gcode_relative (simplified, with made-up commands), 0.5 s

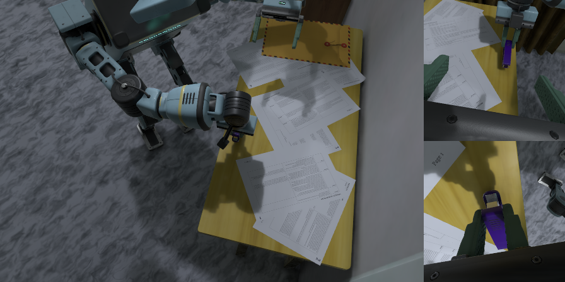R 626 30 62, -16 16 -97, -74 -67 0, 22. L 502 239 240, 60 -63 -50, -75 -65 -7, 110. Camera 1049 -322 986, -41 25 -87, 53 85 0

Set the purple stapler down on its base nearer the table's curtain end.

T1 G91 G1 X-55.9 Y64.9 Z-9.4 A-2.1 B-1.2 C0.0 S19.8
